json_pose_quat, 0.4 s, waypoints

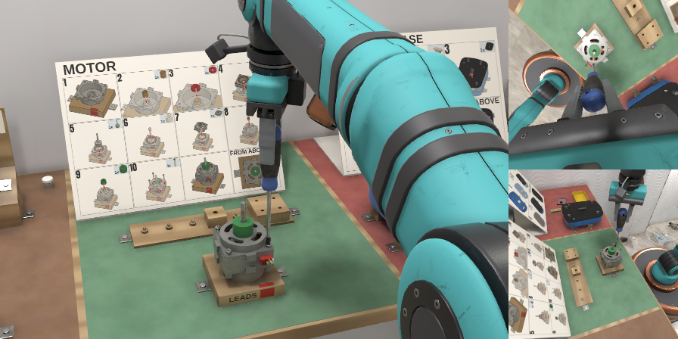R 483 -120 257, 0 0 -100, 75 -66 0, 33. Camera -180 280 655, 76 -43 -49, -48 -88 2
{"arm": {"position": [0.483, -0.120, 0.257], "rotation": [0.001, -0.911, -0.412, 0.002], "gripper": 0.033}}

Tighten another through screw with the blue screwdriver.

{"arm": {"position": [0.480, -0.118, 0.257], "rotation": [0.001, -0.590, -0.807, 0.001], "gripper": 0.001}}
